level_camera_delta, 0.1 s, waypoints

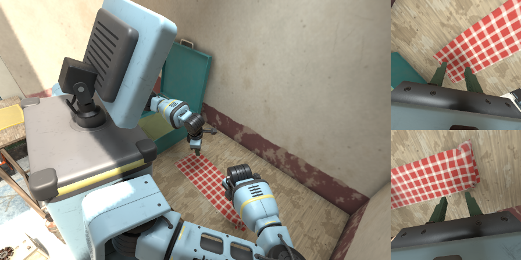R 176 785 448, 7 99 12, 59 6 -81, 43. L 33 783 730, 12 98 16, -14 17 -97, 43. Base. Camera 924, 1 66 75, 100 -2 0

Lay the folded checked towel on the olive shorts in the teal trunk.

R480510520502499495503 L540500500496486503503 B500500500
